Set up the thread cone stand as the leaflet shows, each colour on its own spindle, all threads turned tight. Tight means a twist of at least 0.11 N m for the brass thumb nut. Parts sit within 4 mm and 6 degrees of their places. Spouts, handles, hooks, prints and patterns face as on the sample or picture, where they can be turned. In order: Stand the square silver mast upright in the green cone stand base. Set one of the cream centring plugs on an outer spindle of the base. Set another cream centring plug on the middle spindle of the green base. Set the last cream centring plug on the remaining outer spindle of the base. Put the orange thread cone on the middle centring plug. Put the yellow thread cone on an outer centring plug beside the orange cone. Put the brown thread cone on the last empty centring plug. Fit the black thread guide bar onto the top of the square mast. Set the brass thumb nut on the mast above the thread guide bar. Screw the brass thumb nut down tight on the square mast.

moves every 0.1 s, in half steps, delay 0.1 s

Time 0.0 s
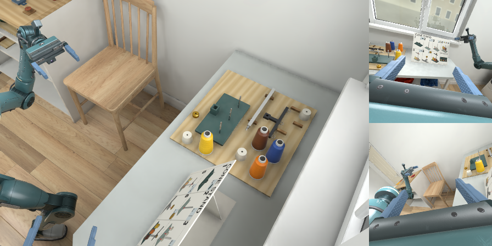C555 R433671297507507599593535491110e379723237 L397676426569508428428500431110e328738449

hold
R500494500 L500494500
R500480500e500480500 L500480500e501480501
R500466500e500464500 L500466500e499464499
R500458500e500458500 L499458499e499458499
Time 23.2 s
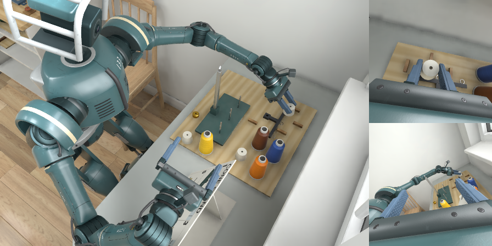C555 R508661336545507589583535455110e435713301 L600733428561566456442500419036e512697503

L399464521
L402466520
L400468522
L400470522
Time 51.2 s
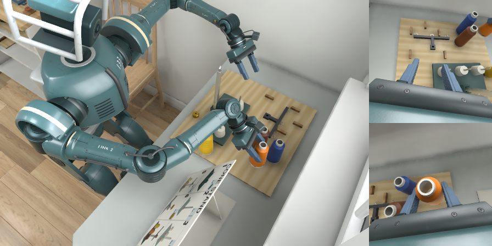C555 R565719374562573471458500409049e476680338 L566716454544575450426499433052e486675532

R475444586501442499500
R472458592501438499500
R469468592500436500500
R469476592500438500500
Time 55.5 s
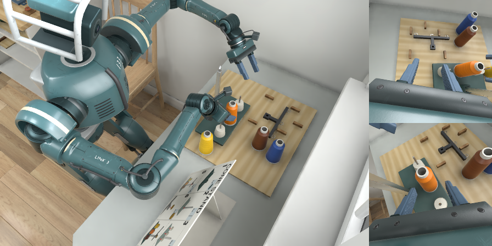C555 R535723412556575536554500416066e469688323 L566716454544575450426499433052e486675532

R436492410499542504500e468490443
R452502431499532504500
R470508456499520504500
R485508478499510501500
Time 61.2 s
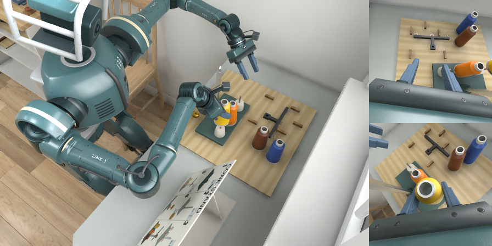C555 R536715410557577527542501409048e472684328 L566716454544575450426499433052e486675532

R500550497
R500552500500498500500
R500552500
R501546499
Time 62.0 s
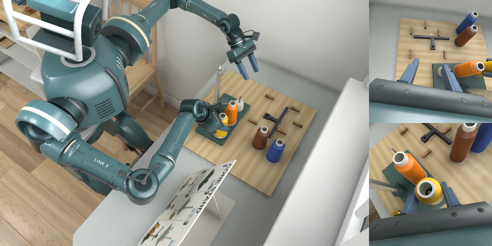C555 R536734410557577527543501410048e470693327 L566715454544575450426499433052e486675532

R499506499
hold
R500502500
hold
R500502500500500500511
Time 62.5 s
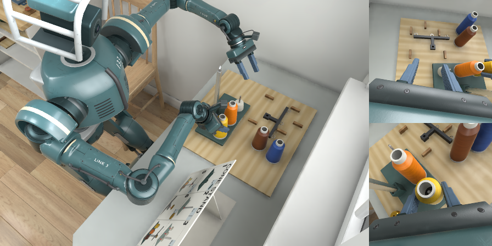C555 R536735410557577528543501410048e470693327 L566715454544575450426499433052e486675532

hold
hold
hold
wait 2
R496488499 L502500480501508501514
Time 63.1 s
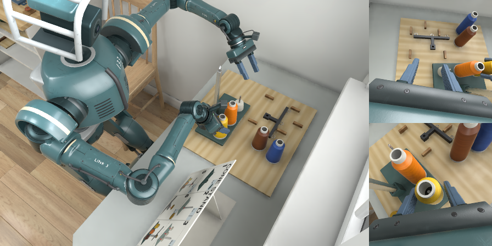C555 R536735410557577528543501410059e470693327 L566716454544575450426499433052e486675532

R491474495 L506500456501518501500
R484454491 L507502425501528501500
R478434485 L509502399501534501500
R469424471500496500500 L513504384503536500500
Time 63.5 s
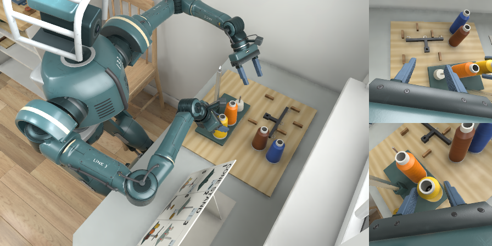C555 R533727408557577528543501410059e469689324 L567716442535576445416499445066e498684524

R462418456500492500500 L514508376503536500500e583542411
R457418441500490500500 L513510375501536501500e576532404
R454422429501490499500 L511512379501536501500e569526397
R452428420501488499500 L510518384501534501500e557518398
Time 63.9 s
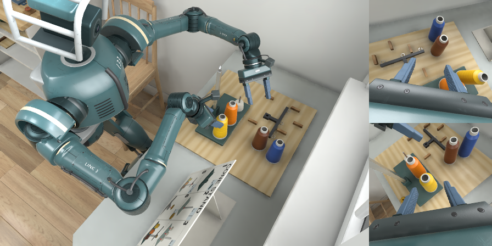C555 R524709397556577531548500412059e461680311 L569717415518577438404499471066e514692502

R450430415501486499500 L510520395501530499500
R450434413501486499500 L507518422501522499500
R449438411501488499500 L504514452500514500500
R449442411501488499500 L503508479
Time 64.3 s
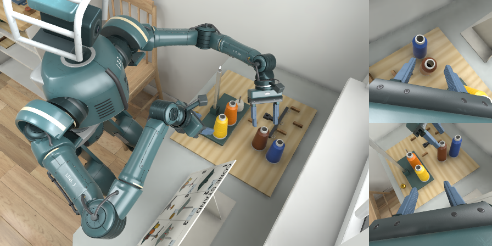C555 R513694379554575537556501417059e444675295 L571722395505578437400499491066e521694485

R449444408500486500500
R451450408500486500500 L500500500
R456458415501488499500e414494466 Le499502501
R467474436501490499500e436498478
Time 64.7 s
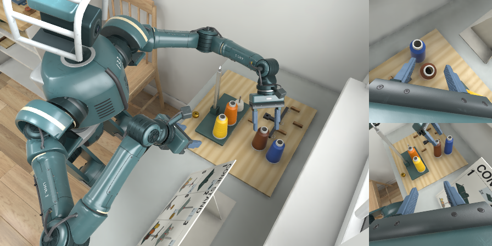C555 R502683359551575542564500423059e425674285 L571722393504577437400499493066e521694484

R479486458e457502487
R491496481e480498495
R498498493
R501500499500498500500
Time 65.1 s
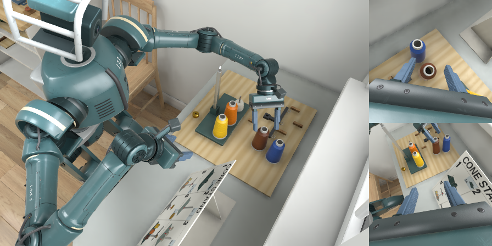C555 R497680351550574544566500425059e419674284 L571722393504577437400499492066e521694484

hold
hold
L500512500
L500524500
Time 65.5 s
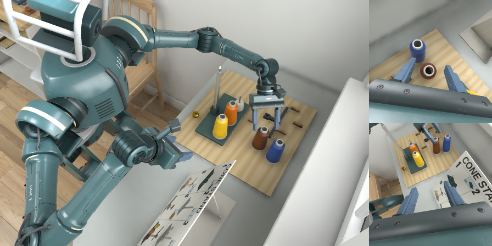C555 R497680351550574545567500426059e419674284 L571722393504577437400499492066e521694484

L500542500
L500554503
L500558503
L500550500499500499500
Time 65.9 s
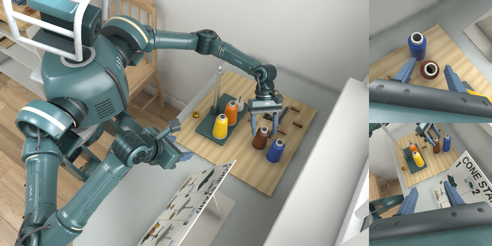C555 R498680351550574545567500426059e419674284 L571732393504577437400499492066e520699484

L500534500
L500518500
L500506500
L500502500
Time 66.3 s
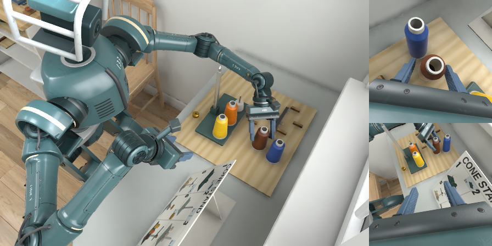C555 R498680351550574545567500426059e419674284 L571739393504577436400499493066e519701484

L501500501501500499497
hold
L500500500500500500497
hold
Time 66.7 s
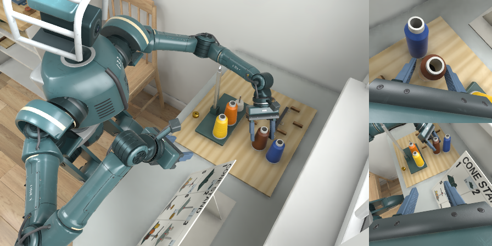C555 R498680351550574545567500426059e419674284 L571739393505577437400500493060e519701484

L500500500500500500497
hold
L500500500500500500497
hold
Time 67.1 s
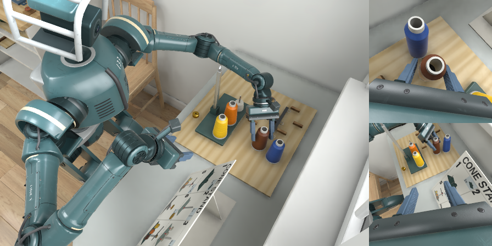C555 R498680351550574545567500426059e419674284 L571739393505577437400500493054e519701484

L500500500500500500497
hold
L500500500500500500497
hold
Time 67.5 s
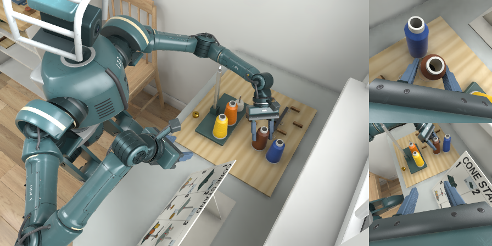C555 R498680351550574545567500426059e419674284 L571739393505577437400500493048e519701484

L500500500500500500497
hold
L500500500500500500497
L500500500500500500497
L500500500500500500497
L500500500500500500497
hold
L500498500500500500497
L500488500
L499474501
L496448507500498500500
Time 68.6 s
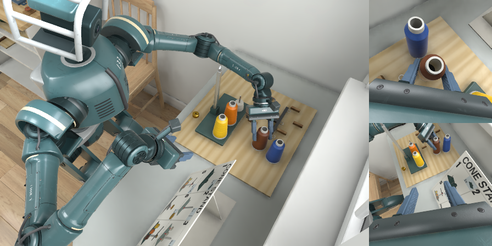C555 R498680351550574545567500426059e419674284 L571737393505577437400500493048e519700485

L494426519500496500500
L486414539500488500500
L479414557500480500500
R499500501 L473424576500474500500
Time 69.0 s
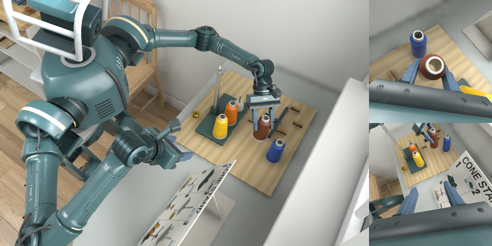C555 R498680351550574545567500426059e419674284 L569721400509577437401500486048e518693494

L469440589499470501500
L465458599499466501500
L463472605500462500500
L465496599500464500500
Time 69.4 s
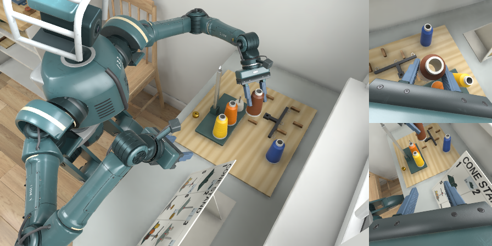C555 R497680351550574545567500426059e419674284 L562709420524577441407500462048e506686515

L469514589500470500500
L478524562500480500500
L489522536500490500500
L496514516501496501500
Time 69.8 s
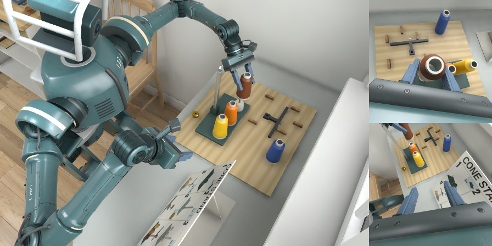C555 R497680351550574545567500426059e419674284 L557712436536577447417500444048e494680527

hold
hold
L500500500
hold
L500506500
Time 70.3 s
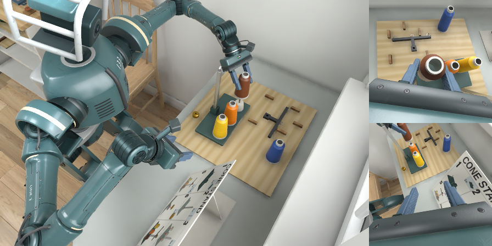C555 R497680351550574545567500426059e419674284 L556713438536577448417500444048e493680527

L500514500
L500528500
L500542500
L500550500
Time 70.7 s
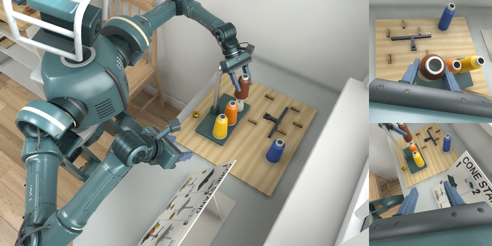C555 R497680351550574545567500426059e419674284 L556718438536577448417500444048e493681527

L500554500
L501550501
L501544501
L500538500
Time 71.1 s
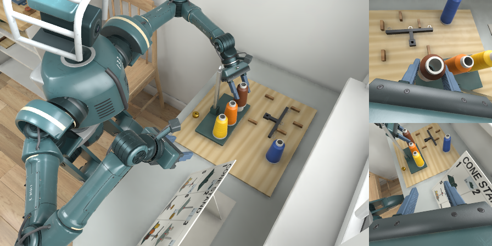C555 R497680351550574545567500426059e419674284 L556729438536577448417500444048e493683527

L499530499
L499518499
L500510500
L501506501
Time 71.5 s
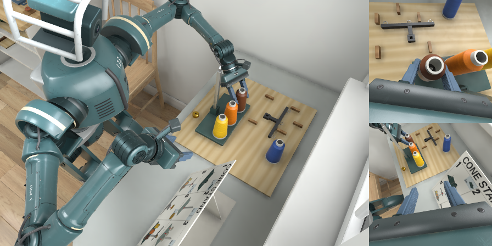C555 R497680351550574545567500426059e419674284 L556735438536577447417500444048e493684527

hold
hold
L500504500503500500512
hold
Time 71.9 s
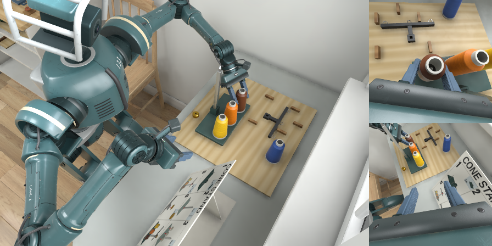C555 R497680351550574545567500426059e419674284 L556735438536577448417500444051e493684527

L500502500500500500500
hold
hold
hold
L499488504
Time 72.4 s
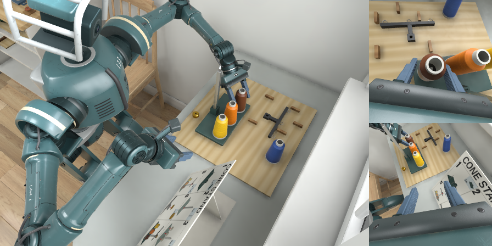C555 R497680351550574545567500426059e419674284 L556736438536577448417500444060e493684527

R503498500500502503500 L495474509
R503500500 L492454512501500501500
R503504500 L493440513503498503497
L514436508507490507500
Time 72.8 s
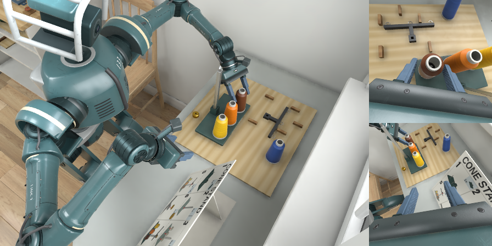C555 R498680351549575545566501425059e419674284 L555728440536578448418500443060e491680529

L538446497512482511497
L567474481516476515497e580534432
L587504469518472519500e594534408
L589534463518472519497
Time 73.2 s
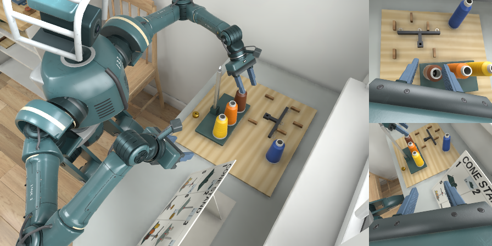C555 R498680351549575544566501425059e419674284 L566719438535586462427499432054e506686515

L584556463516474518500
L570574469512480514497
L553582475509486508500
L532570486506490505497
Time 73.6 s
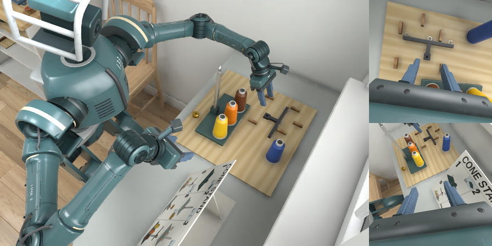C555 R498680351549575544566501425059e419674284 L583732430529593477440499420048e517692496

L517548494
L506528500501498499497
hold
hold
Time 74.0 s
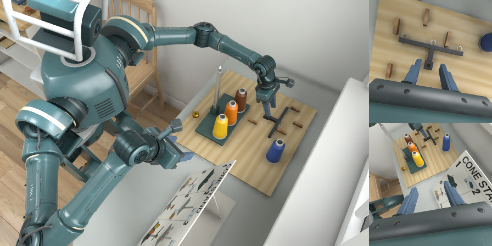C555 R498680351549575544566501425059e419674284 L586741428528594480442500418042e518695493

hold
L503512500
L503524500
L501536501
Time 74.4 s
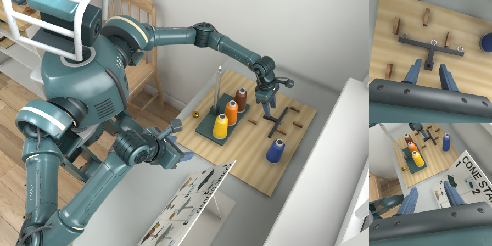C555 R498680351549575545566501425059e419674284 L586743428528594480442500418042e518695493

L501540501
L500534500
L500520500
L500510500
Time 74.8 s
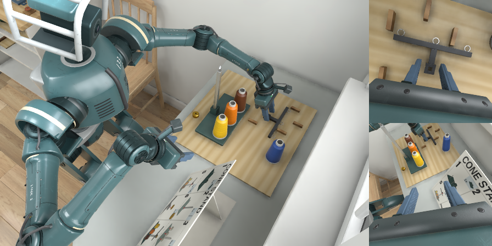C555 R498680351549575545566501425059e419674284 L586750429528594480442500418042e517698492

hold
hold
L500500500499500499460
L500500500499500499460
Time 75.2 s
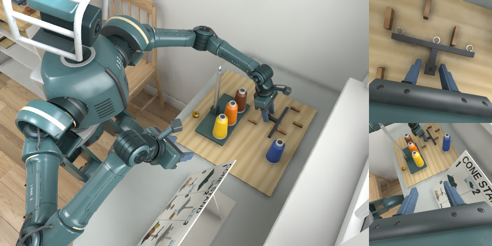C555 R498680351549575545566501425059e419674284 L586751428528594480442500418040e517698492

L500500500500500500464
hold
hold
hold
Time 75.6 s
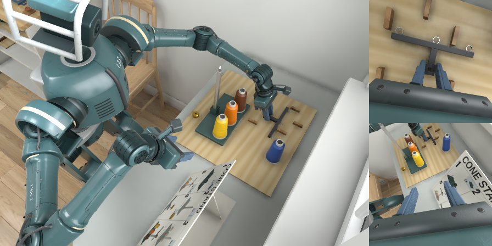C555 R498680351549575545566501425059e419674284 L586751428529594479442500418023e517698492

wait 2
L500488500
L497474497
L491448492
L483426486
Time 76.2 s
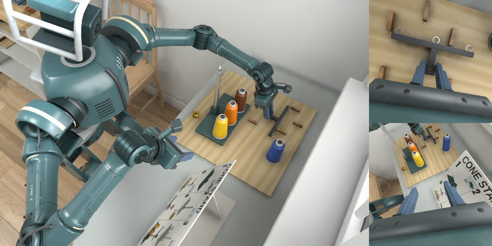C555 R498680351549575545566501425059e419674284 L585745428529594480442500418023e517696493

L470408483
L455402478
L443402479
L436404484
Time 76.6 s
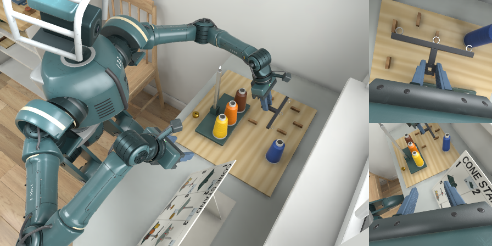C555 R498680351549575545566501425059e419674284 L576724424529593480442500418023e518689495

L429406486499500501500
L423410489
L419412493
L416416496
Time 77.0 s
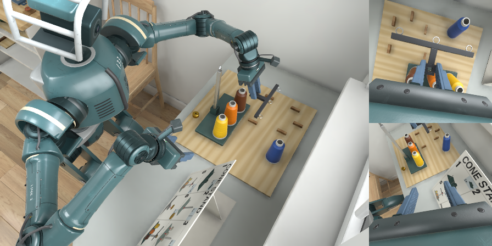C555 R498680351549575545566501425059e419674284 L560704422529593479443500418023e518683497

L414418499500500503500e502458504
Re501500499 L414420502e495434514
L410424509e487424523
L409432519e480432528
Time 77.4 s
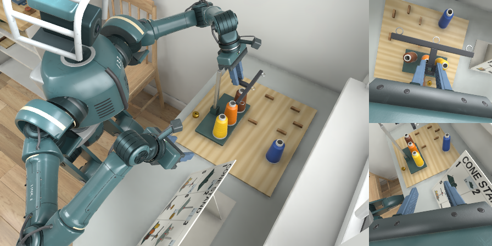C555 R498680351549575545566501425059e420674284 L541686423529594479443500418023e517670500

L415448533499498501500e470448538
L425464542e466466545
L448486541
L471500531
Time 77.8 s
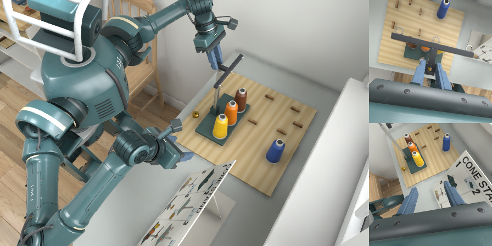C555 R498680351549575545566501425059e420674284 L525678432529593479444499417023e511663509

L488504516
hold
hold
hold
L506500500
